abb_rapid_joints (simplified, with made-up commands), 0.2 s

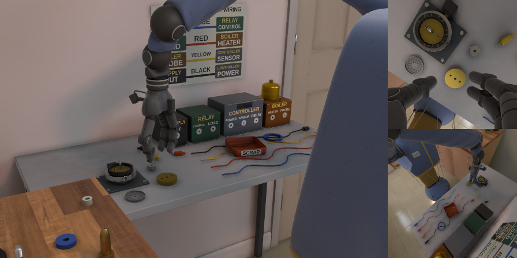R joints 125 -3 -120 103 -52 27 -106, 646 201 859, 0 1 -100, 52 -85 -1, 56, tips 0 -40 177, 15 39 178, -15 39 178. Torso joints 515. Camera -312 679 1295, 80 -50 -33, -53 -85 0
MoveAbsJ [124.6,-2.6,-119.8,102.8,-51.8,26.7,-105.8], v10, fine, tool0;
g_MoveTo 56.2;
Set_thumb [0.0,-40.0,176.7];
Set_index [15.2,38.7,177.8];
Set_middle [-15.2,38.5,177.8];
Set_torso [515.5];

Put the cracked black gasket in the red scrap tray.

MoveAbsJ [123.8,-6.9,-119.8,95.3,-52.6,30.1,-107.9], v300, fine, tool0;
g_MoveTo 56.6;
Set_thumb [0.0,-40.0,176.5];
Set_index [15.2,38.6,177.6];
Set_middle [-15.2,38.9,177.9];
